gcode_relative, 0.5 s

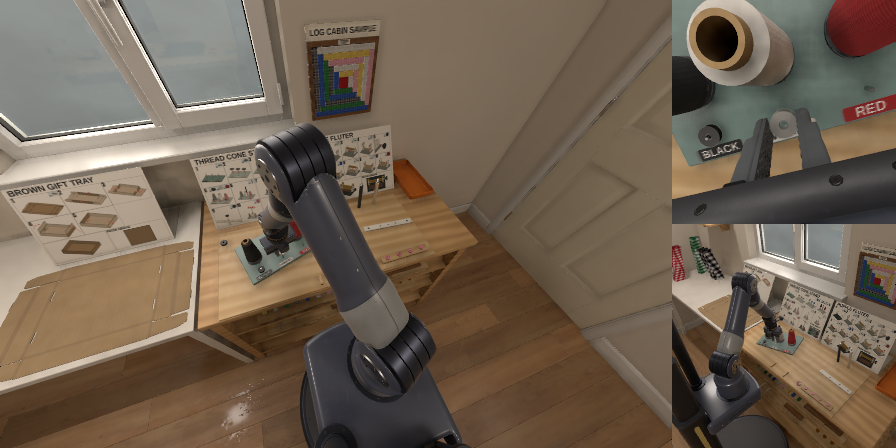R 497 188 824, 17 6 -98, 31 -95 0, 24. Base. Camera 14 131 1533, 60 -19 -78, -31 -95 0

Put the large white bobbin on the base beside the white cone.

G91 G1 X-0.7 Y-0.5 Z-7.4 A0.0 B0.0 C0.0 S17.3
